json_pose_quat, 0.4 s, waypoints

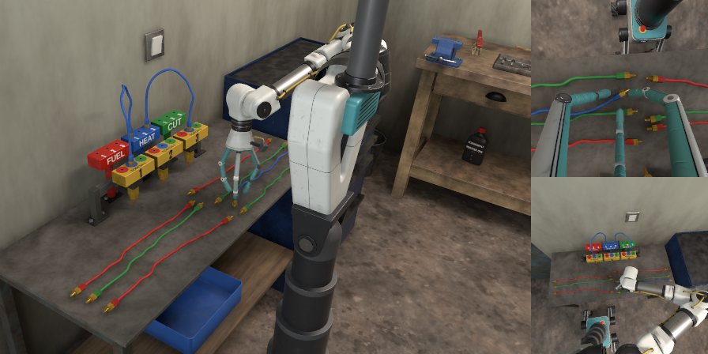R 367 -268 46, -5 11 -99, 57 82 6, 40, tips 0 -26 199, 23 13 200, -22 14 199. Base. Camera -289 876 929, 38 -76 -53, -87 -49 8
{"arm": {"position": [0.367, -0.268, 0.046], "rotation": [0.041, -0.298, -0.953, -0.044], "gripper": 0.040, "thumb": [0.000, -0.026, 0.199], "index": [0.023, 0.013, 0.200], "middle": [-0.022, 0.014, 0.199]}, "base": [0.000, 0.000, 0.000]}

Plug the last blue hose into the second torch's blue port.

{"arm": {"position": [0.370, -0.269, 0.040], "rotation": [0.042, -0.289, -0.955, -0.043], "gripper": 0.041, "thumb": [0.000, -0.026, 0.200], "middle": [-0.022, 0.015, 0.200]}}
